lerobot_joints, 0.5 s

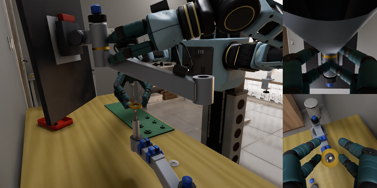R joints 89 -10 -70 51 85 -58 79, 574 233 1026, 26 68 -68, 93 -36 0, 31, tips 19 -24 131, 19 23 131, -19 24 131, -19 -25 132. L joints 106 67 -89 78 -43 45 45, 649 302 1166, 70 -65 -28, 69 73 2, 25, tips 20 20 129, 19 -21 131, -19 -5 124, -19 5 124. Torso joints 615. Base. Camera 794 665 1180, -47 -84 -27, -87 49 -4
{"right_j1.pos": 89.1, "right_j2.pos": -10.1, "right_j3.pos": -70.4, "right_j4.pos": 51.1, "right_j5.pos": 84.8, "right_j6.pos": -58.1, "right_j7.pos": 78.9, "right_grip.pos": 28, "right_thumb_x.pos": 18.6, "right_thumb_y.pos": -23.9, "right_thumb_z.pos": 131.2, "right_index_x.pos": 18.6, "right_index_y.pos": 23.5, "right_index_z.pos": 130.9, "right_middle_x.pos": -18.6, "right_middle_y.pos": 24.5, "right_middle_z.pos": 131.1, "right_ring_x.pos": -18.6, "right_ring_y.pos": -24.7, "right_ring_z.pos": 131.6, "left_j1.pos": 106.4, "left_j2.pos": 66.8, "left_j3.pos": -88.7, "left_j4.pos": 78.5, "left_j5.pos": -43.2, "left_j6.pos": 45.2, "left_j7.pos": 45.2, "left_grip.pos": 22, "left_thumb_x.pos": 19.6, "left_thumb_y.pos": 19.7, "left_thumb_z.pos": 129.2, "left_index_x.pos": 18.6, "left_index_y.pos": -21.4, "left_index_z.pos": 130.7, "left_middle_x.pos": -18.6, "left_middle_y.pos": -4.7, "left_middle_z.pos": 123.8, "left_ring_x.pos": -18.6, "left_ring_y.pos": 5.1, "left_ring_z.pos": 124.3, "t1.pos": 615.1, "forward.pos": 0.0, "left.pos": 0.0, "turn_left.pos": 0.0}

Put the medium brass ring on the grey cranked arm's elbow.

{"right_j1.pos": 86.5, "right_j2.pos": -9.3, "right_j3.pos": -71.5, "right_j4.pos": 52.8, "right_j5.pos": 83.3, "right_j6.pos": -56.2, "right_j7.pos": 79.1, "right_grip.pos": 28, "right_thumb_x.pos": 18.6, "right_thumb_y.pos": -24.1, "right_thumb_z.pos": 131.2, "right_index_x.pos": 18.6, "right_index_y.pos": 23.8, "right_index_z.pos": 131.0, "right_middle_x.pos": -18.6, "right_middle_y.pos": 12.5, "right_middle_z.pos": 128.1, "right_ring_x.pos": -18.6, "right_ring_y.pos": -12.7, "right_ring_z.pos": 128.1, "left_j1.pos": 105.9, "left_j2.pos": 67.6, "left_j3.pos": -88.1, "left_j4.pos": 79.5, "left_j5.pos": -42.2, "left_j6.pos": 44.1, "left_j7.pos": 44.4, "left_grip.pos": 9, "left_thumb_x.pos": 18.6, "left_thumb_y.pos": -7.8, "left_thumb_z.pos": 115.2, "left_index_x.pos": 18.6, "left_index_y.pos": 21.3, "left_index_z.pos": 103.0, "left_middle_x.pos": -18.6, "left_middle_y.pos": 17.7, "left_middle_z.pos": 108.3, "left_ring_x.pos": -18.6, "left_ring_y.pos": -18.8, "left_ring_z.pos": 107.2, "t1.pos": 615.8, "forward.pos": 0.0, "left.pos": 0.0, "turn_left.pos": 0.0}
